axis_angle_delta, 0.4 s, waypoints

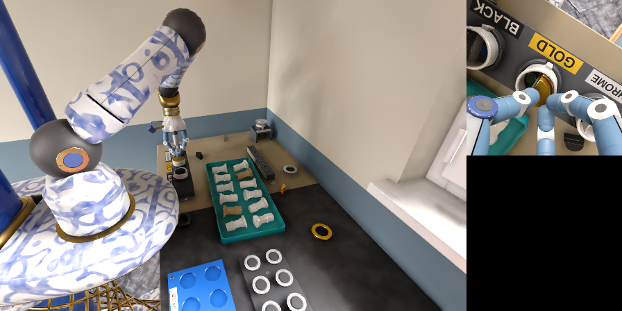R 199 388 888, 1 -18 -98, -15 97 -18, 7, tips 0 -14 146, 6 7 143, -7 6 143. Base. Camera 323 -417 1354, 10 84 -53, 99 -13 -3

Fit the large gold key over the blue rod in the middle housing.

position: 0.0 0.0 -0.3; rotation: 0.87 -0.44 0.23 0.1; gripper: 0.0; thumb: 0.0 1.1 -0.6; index: -0.7 -0.7 -0.5; middle: 0.8 -0.7 -0.6
base: 0.0 0.0 0.0
